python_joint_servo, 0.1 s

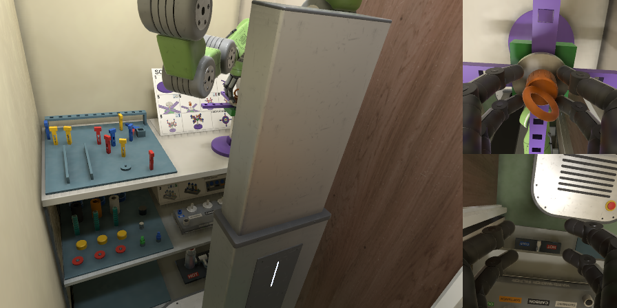R joints -4 -13 -9 84 155 88 58, 215 -186 665, -21 0 -98, -17 99 3, 50, tips 18 -33 147, 18 33 147, -18 33 147, -18 -33 147. L joints -46 27 58 18 132 131 -93, 462 -203 1075, 0 1 -100, -4 -100 -1, 33, tips 18 25 146, 18 -24 146, -18 -25 147, -18 25 146. Torso joints 834. Base. Camera -535 403 1469, 74 -46 -49, -46 -88 13
right.servo_j([-0.068, -0.219, -0.164, 1.464, 2.704, 1.535, 1.013])
right.gripper.move(0.050)
right.move_thumb(0.018, -0.033, 0.147)
right.move_index(0.018, 0.033, 0.147)
right.move_middle(-0.018, 0.033, 0.147)
right.move_ring(-0.018, -0.033, 0.147)
left.servo_j([-0.811, 0.479, 1.006, 0.318, 2.310, 2.281, -1.630])
left.gripper.move(0.033)
left.move_thumb(0.018, 0.025, 0.146)
left.move_index(0.018, -0.024, 0.146)
left.move_middle(-0.018, -0.025, 0.147)
left.move_ring(-0.018, 0.025, 0.146)
torso.move(0.834)
base.move(0.000, 0.000, 0.000)

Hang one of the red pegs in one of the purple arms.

right.move_ring(-0.018, -0.034, 0.147)
left.servo_j([-0.811, 0.488, 1.042, 0.297, 2.284, 2.319, -1.655])
left.gripper.move(0.041)
left.move_thumb(0.018, 0.029, 0.146)
left.move_index(0.018, -0.029, 0.146)
left.move_middle(-0.018, -0.029, 0.147)
left.move_ring(-0.018, 0.029, 0.146)
